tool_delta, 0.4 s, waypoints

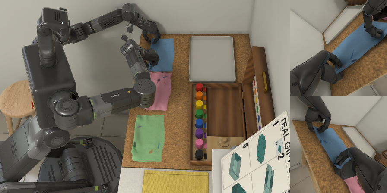R -92 1418 1396, -1 100 7, 89 -2 46, 12, tips 15 34 124, 24 62 125, 6 60 125, -10 41 61, -21 40 55. L -80 1417 1579, 3 100 8, -99 2 13, 18, tips 15 -30 124, 24 -63 125, 6 -63 125, -10 -40 66, -21 -39 60. Base. Camera 1433, -6 77 64, 100 8 0

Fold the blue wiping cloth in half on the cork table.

R504494501500500500501t500500500i500499500m500501501r500500503l500500502 L501506502499500500499t500500500i500502499m500501500r500500500l500500499 B500500500
